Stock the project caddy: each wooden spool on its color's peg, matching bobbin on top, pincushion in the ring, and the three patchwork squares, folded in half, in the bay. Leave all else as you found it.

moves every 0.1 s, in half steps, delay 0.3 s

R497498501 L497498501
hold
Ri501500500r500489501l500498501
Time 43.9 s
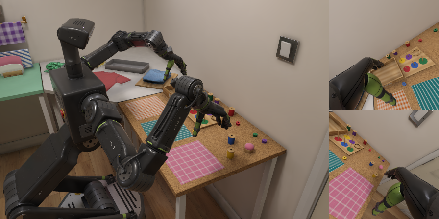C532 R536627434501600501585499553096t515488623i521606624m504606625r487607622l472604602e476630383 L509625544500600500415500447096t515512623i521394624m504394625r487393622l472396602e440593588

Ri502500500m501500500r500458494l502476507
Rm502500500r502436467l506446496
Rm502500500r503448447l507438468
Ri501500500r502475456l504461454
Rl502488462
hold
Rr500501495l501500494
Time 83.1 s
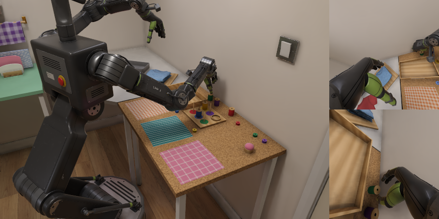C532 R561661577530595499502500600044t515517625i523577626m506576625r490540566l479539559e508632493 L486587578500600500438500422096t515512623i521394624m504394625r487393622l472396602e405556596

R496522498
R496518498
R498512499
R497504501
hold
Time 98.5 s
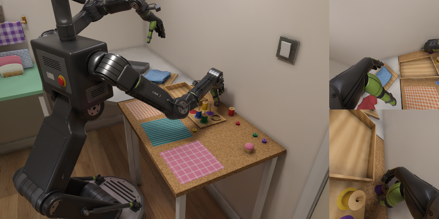C532 R568670561526597498507500600044t515517625i524576625m506577625r490540566l479540559e509635482 L486587578500600500438500422096t515512623i521394624m504394625r487393622l472396602e405556596

hold
R498496499500502500500i500496500m500495500
Rt500505500i500496500m500495500
Rt500505500i500496500m500495500
Ri500496500m500495500
Rt500505500i500496500m500495500
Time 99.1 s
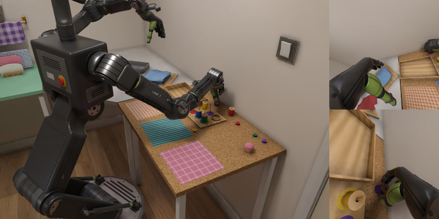C532 R568669561525597498508500600033t515523625i524571625m506571625r490540566l479540559e509635482 L486587578500600500438500422096t515512623i521394624m504394625r487393622l472396602e405556596

Rt500501500i500496501m500499500
Ri500496500
Ri500495500
R497498501i500494499
Rt500504499i500499500m500498499
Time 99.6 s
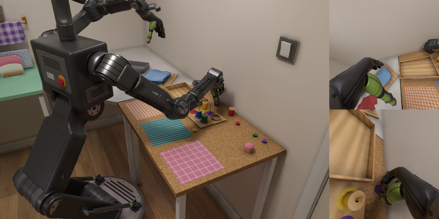C532 R568669561525597498508500600025t515526625i524565626m506567626r490540566l479540559e509635482 L486587578500600500438500422096t515512623i521394624m504394625r487393622l472396602e405556596

Rt501510498i499498499m500496499r500500498l500500499
Rt502514497i499497499m500494498r500500497l500500497
Rt502514497i499495498
Ri499494498m500493498r500500497
R496494498t501512497r500500497l501501498
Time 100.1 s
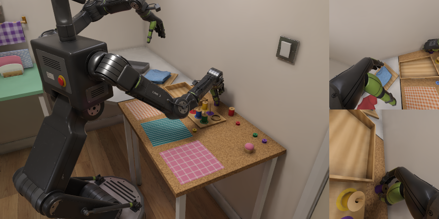C532 R568669561525597498508500600023t515528625i524564626m506567625r490540565l479540558e509635482 L486587578500600500438500422096t515512623i521394624m504394625r487393622l472396602e405556596

R496482498t500512497l501501498
R496466498501500498500r500500497l501501498
R495446498l500500498
R492434494498502499500r500500497l500500498
R490432489498508499500
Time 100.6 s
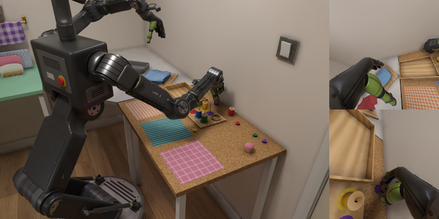C532 R568666561526597498508500600022t515528625i523564625m506566626r490540561l479541555e510635481 L486587578500600500438500422096t515512623i521394624m504394625r487393622l472396602e405556596

R488438482500516500500r500501498l500501498e503498497
R486450472500526500500
R483462469500532500500
R484468467500534500500r499501499
R482476466500534500500
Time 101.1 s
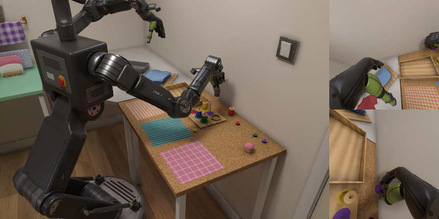C532 R566651557526596495519500598022t515528625i523564625m506566626r490541557l479541552e511633479 L486587578500600500438500422096t515512623i521394624m504394625r487393622l472396602e405556596

R481486465500534500500
R479496464498534499500r500501499
R479500464498534499500
R478502466500532500500
R478504466500528500500
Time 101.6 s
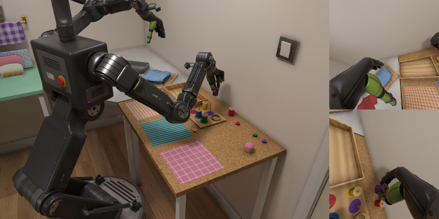C532 R561646547523596488550499587022t515528625i523564625m506566626r490542557l478542551e509637475 L486587578500600500438500422096t515512623i521394624m504394625r487393622l472396602e405556596

R481504470497524501500
R484504473497516501500
R486506478
R490504487500502500500
R495500496
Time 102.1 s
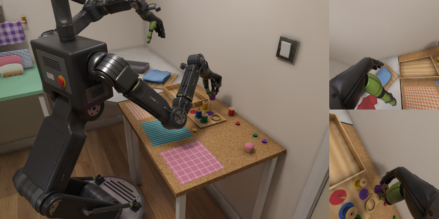C532 R557648538519597482569500572022t515528625i523564625m506566626r490542556l478542551e505641471 L486587578500600500438500422096t515512623i521394624m504394625r487393622l472396602e405556596

hold
hold
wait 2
R495500498498500499500
R495504498496500498500
hold
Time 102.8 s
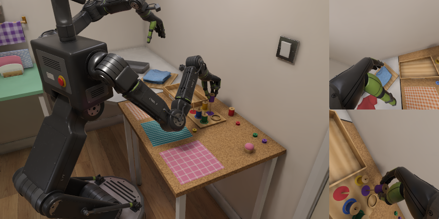C532 R556649537519597482570500572022t515528625i523564625m506566626r490542556l478542551e505642469 L486587578500600500438500422096t515512623i521394624m504394625r487393622l472396602e405556596

R496500498
R496502498
R498506499
R497508501
R497508501
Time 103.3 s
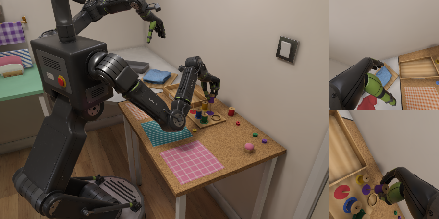C532 R555650536519596480570501572022t515528625i523564625m506566626r490542556l478542551e504642469 L486587578500600500438500422096t515512623i521394624m504394625r487393622l472396602e405556596

R497508501
R496508498
R496508498
R498508499
R497508501
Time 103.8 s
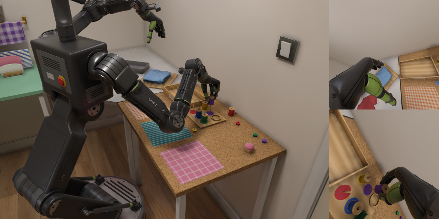C532 R555653536519596480570501572022t515528625i523564625m506566626r490542556l478542551e503643468 L486587578500600500438500422096t515512623i521394624m504394625r487393622l472396602e405556596

R496508500
R498506499t499512497i500495499m500493497r500501499
R498506499
R498508499
R496508498
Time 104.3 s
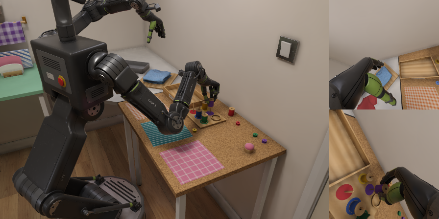C532 R555656536519596480570501572022t515528625i524564625m506566626r490542556l478542551e502644467 L486587578500600500438500422096t515512623i521394624m504394625r487393622l472396602e405556596

R496508498
R497508501
R497508501
R498508499
R498508499
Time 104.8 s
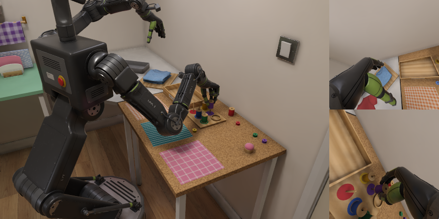C532 R555659536519596481570501572022t514528625i524563625m506566625r490543556l478542551e501645466 L486587578500600500438500422096t515512623i521394624m504394625r487393622l472396602e405556596

R498508499
R498508499
R496508498t501512497
R496508498
R497508501
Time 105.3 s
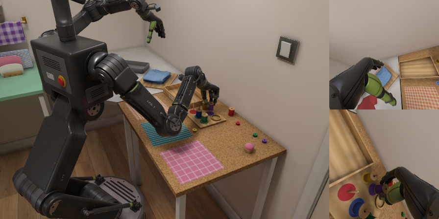C532 R555662536519596481570501572022t514528625i524563625m506566625r490543556l478542551e500646465 L486587578500600500438500422096t515512623i521394624m504394625r487393622l472396602e405556595

R497506501
R498506499
R498508499
R498508499
R498508499
